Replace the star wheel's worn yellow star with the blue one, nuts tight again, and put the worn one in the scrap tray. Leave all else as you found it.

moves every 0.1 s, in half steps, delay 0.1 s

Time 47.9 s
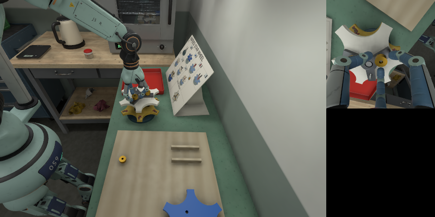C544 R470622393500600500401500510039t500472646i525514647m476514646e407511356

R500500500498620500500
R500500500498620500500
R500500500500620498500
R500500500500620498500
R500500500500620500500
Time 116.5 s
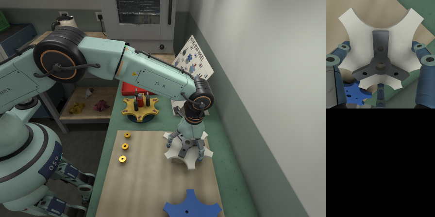C544 R527641339500600500600500506127t500428648i561536648m438536648e445546337

R498540502t500511502i484491503m516491503
R500524502t500499500i501500500m499501500
R500508502t500497500i503501500m497501500
Rt500496500i504502500m496502500
Rt500491499i506503500m494503500
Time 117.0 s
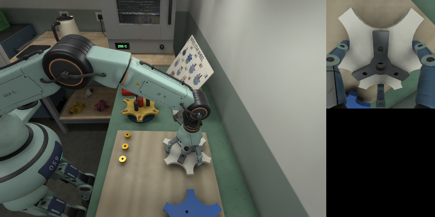C544 R527649339500600500600500506134t500425648i564538647m435538647e447551337

Rt500493499i506503500
Rt500496499i503502499
R500496500m499500500
R500476500
R500448500t500506500i496497500m505497500
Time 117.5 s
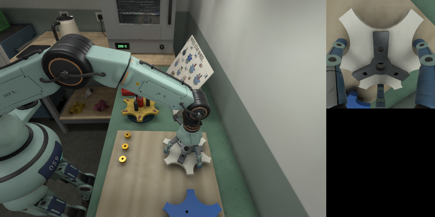C544 R527648340500600500600500506142t500418647i570541647m429541647e447551337

R495416506502498500500t500512500i490494500m510494500
R489396513502494500500t500512500i490494500m509495499
R474392531500488502500t500509500i491495500m508496499
R456402549500480502500t500506499i491495499m508495499
R440426570500470502500t500505500i491495500m510495500
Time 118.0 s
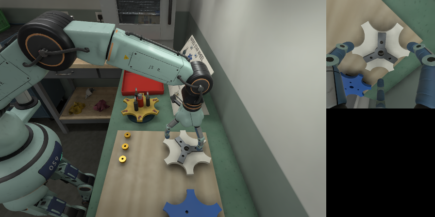C544 R523624344500600500599500513119t500432647i558534647m441534647e440539338

R430452583500464500500t500505500i491494500m510494500
R423476592500460500500t500507500i490494500m510494500
R421492596500460502500t500508500i490494500m510494500
R421498596500458502500t500508500i490494500m510494500
R423500596500458502500t500508500i490494500m510494500
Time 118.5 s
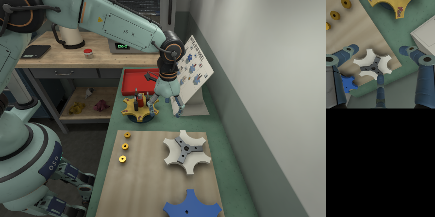C544 R503615368501600500589499546089t500442647i543525647m456525647e425522347

R421500596502458502500t500508500i490494500m510494500
R421500594502460502500t500508500i489494500m511494500
R421498594500460502500t500511500i489494500m511494500
R423500592500460502500t500512500i489494500m511494500
R428500587502462500500t500512500i495497500m505497500
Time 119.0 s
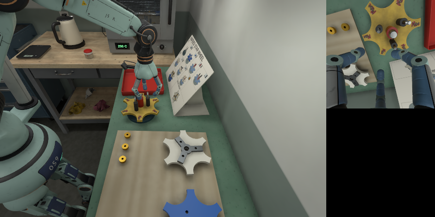C544 R482615394500600499565500576056t500456647i528516647m472516647e413515356

R437500577502468500500t500512500i495497500m505497500
R453500557502476502500t500513500
R472504535500484502500t500506498i490494496m510494496
R486504515t500504500i499499500m501499500
Rt500502500
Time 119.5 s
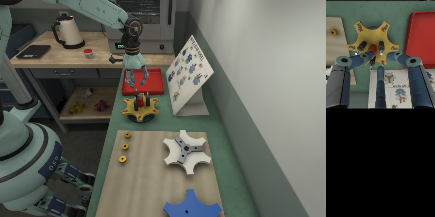C544 R469616410500600500545500589030t500473646i518511645m481511645e407513362

hold
hold
R502520500i501501500
R500542502
R500556502
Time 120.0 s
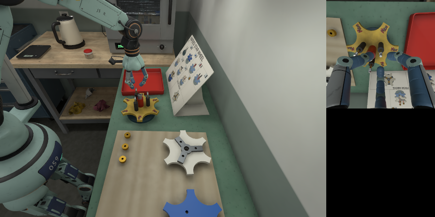C544 R469619410500600500545500589033t500475646i521512647m478512647e408514363

R500562500
R500552498
R500540500
R500532500
R500526500
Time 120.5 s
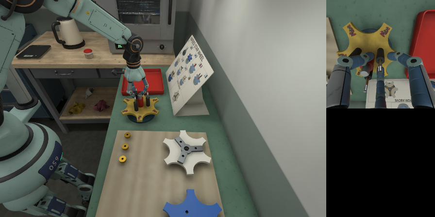C544 R469632410500600500545500589034t500475646i522513647m478512647e412518366

R500516500
hold
hold
Rt500506500i495497500m506497500
Rt500512500i489494500m511494500
Rt500512500
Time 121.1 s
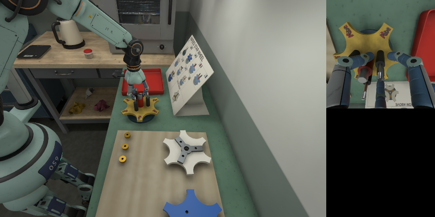C544 R469635410500600500545500589032t500476646i521512647m479512647e414520367

Rt500503499i495497498m505497498
Rt500505497i492495495m508495495
Rt500509495i487492492m513492492
Rt500510495i488493493m512493493
R500496500
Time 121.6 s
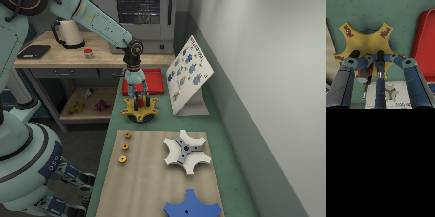C544 R469635410500600500545500589014t500484646i513508646m487507646e414520367

R500490500
R500480500
R500466500
R500446500
R500430500
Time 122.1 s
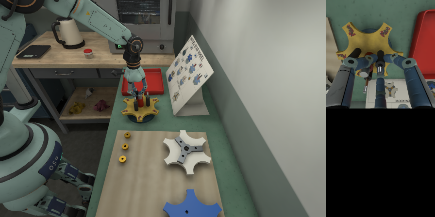C544 R469630410500600500545500589014t500484646i513508646m487507646e412518366

R500422500
R500422500
R500438500
R500454500i489492494
R500476500
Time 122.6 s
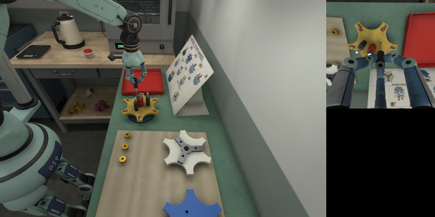C544 R469611410501600500545500589014t500484646i513508646m487507646e406512362

R500490500
hold
hold
R502500482
R504500460
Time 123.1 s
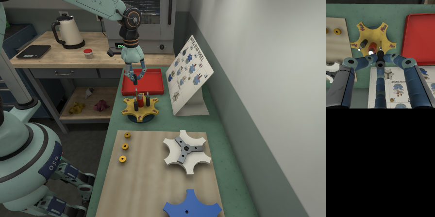C544 R469608410500600500545500589014t500484646i513508646m488507646e405511361

R508500432
R510502409
R514500393
R513500385
R513500381t500510495i489492493m510493494
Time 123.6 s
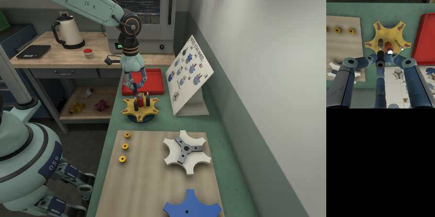C544 R471608390500600500545500589014t500484646i513508646m488507646e402508352

R513500381
R513500381
R515502381500500502500
R515512385
R515526387
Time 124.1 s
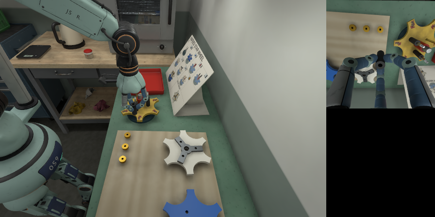C544 R475608358500600501545499589014t500484646i513507646m487507646e400505341

R511546401
R509564420
R506580442
R506590462
R504594480
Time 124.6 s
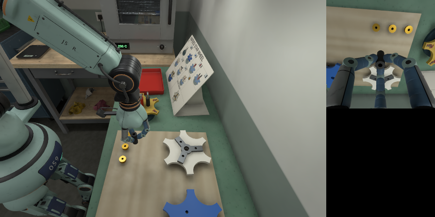C544 R477622334499600501545499589014t500484646i513507646m487507646e407508334

R501592492
R500574498
R500558500t500508496i492493495m507495496
R500538502t500503499i497498499m503498499
R500524502t500499500i501501500m499501500
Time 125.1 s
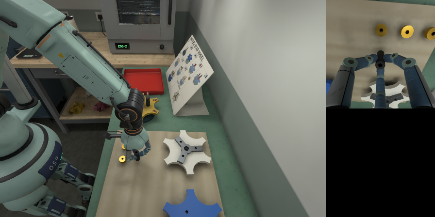C544 R478644331499600500545500589014t500484646i513507646m487507646e420517332

R498512500t500497500i503502500m497502500
Rt500495500i504502500m496502500
Rt500492500i507504500m492505500
Rt500494500
hold
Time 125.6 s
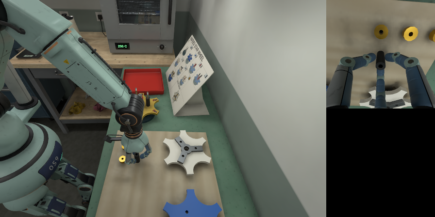C544 R478647331500600500545500589025t500478646i518510646m483510646e421518332

R502494500
R502476500
R500450502
R497420510
R496402520
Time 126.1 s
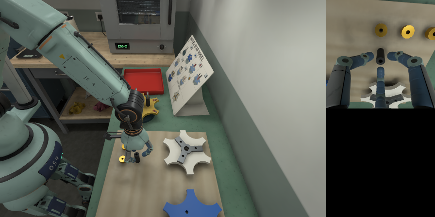C544 R478642331500600500545500589034t500475646i522513646m478513646e418515333

R493398544
R492410568
R490434591
R486460605
R485480615
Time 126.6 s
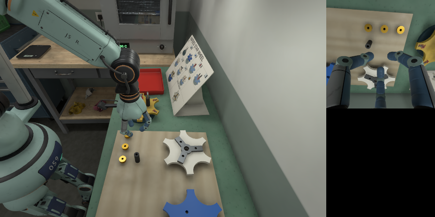C544 R476618345500600500545500589034t500475646i522513646m478513646e404507338

R485494619
R484502621
R487502619
R486500609
R487500595
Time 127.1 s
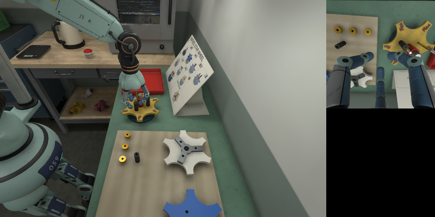C544 R472615377500600500545501589034t500475646i522513646m478513646e403507348

R490504567
R495506542
R500502520502500498500
hold
hold
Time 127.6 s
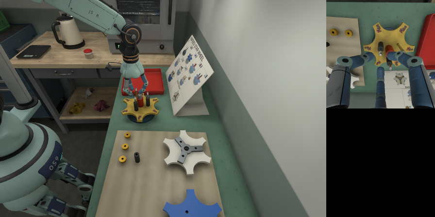C544 R470616393500600500545500589034t500475646i522513646m478513646e405510355

hold
R500522500
R500544500
R500558500
R500560500
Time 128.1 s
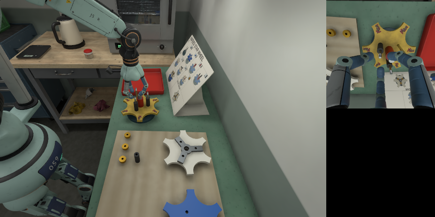C544 R470620393500600500545500589034t500475646i522513646m478513646e407511356

R498552500
R500540500
R500530498
R500526500
R498516500
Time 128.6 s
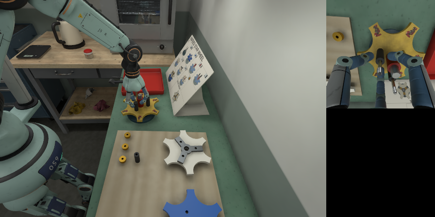C544 R470633393500600500545500589034t500475646i522513646m478513646e412515358

hold
R500500500
Rt500505500i496498500m504498500
Rt500511500i490494500m509495500
Rt500511500m509495500
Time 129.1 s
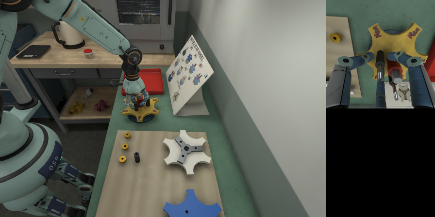C544 R470635393500600501545499589030t500478646i520512646m480512646e413516359

Rt500504500i496498500m504497500
Rt500502499i497498498m503498498
Rt500506496i492495495m507496495
Rt500510495i488493493m511493493
R500496500i489494494
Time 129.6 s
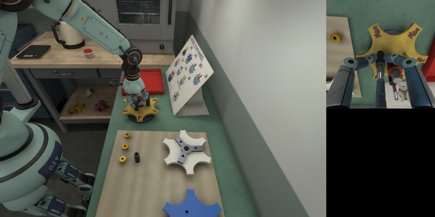C544 R470635393500600500545499589015t500484646i513508646m486508645e413516359

R500490500t500508496i490494494m509495495
R500478500
R500466500
R500446500
R500430500
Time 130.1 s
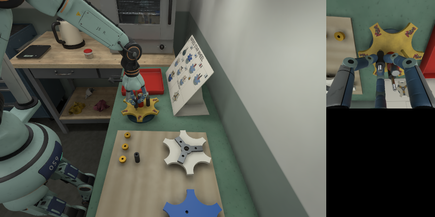C544 R470629393500600501545499589014t500485645i513508645m486508645e411514358

R500424500
R502422500
R500436500
R500452500
R500476500i491493495
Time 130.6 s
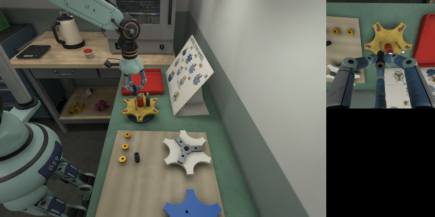C544 R470610393500600501545499589014t500485645i513508645m486508645e403508353

hold
hold
hold
R504500480
R507500456
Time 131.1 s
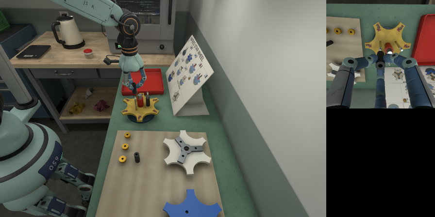C544 R470608393500600501545499589014t500484645i513507645m487508645e402508353

R512500431
R516500411
R518500397
R518502391
R518514389
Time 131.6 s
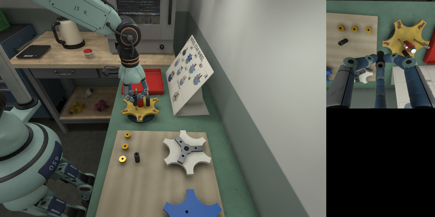C544 R474608371500600501545499589014t500484645i513507645m487508645e400506346

R518528393
R516550413
R511568435
R506584460
R504588480498500500500
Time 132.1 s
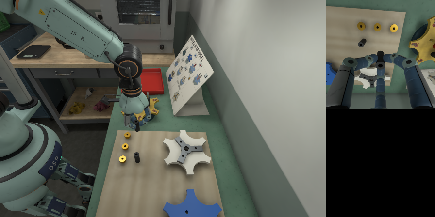C544 R478621347500600501545499589014t500484645i513507645m487508645e405507339

R501590492
R500586498
R500574500
R500554502t500507497i493494496m506496497
R500534502t500502499i498498499m502499499
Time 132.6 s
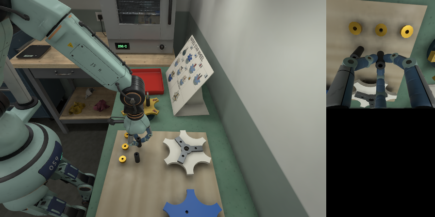C544 R478643346500600500545500589014t500484645i513507645m487508645e418516339

R500522500t500499500i501501500m499501500
R498512500t500497500i503502500m497502500
Rt500495500i504502500m496502500
Rt500492501i506504501m493504501
Rt500494501i505503501m495503502
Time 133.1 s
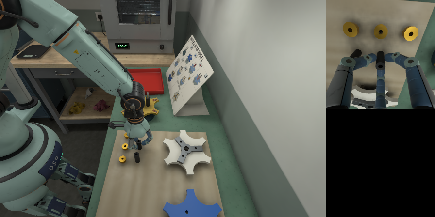C544 R478647346500600500545500589023t500480646i517509646m483510645e421518339

R502496500
R500478500
R500456500i501501500
R500426504
R502406514
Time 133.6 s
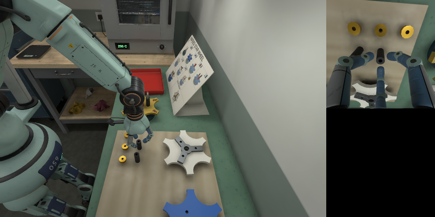C544 R478641346500600500545500589033t500475647i521512646m479512647e418516339

R504400535
R506410555
R509430580
R511452598m499500500
R512476610
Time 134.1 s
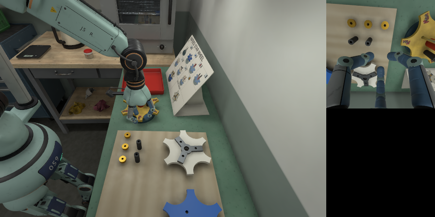C544 R480617360501600500545500589033t500475647i521512646m479512647e407509342

R512492612
R511498614
R510500610
R509500600
R509500585
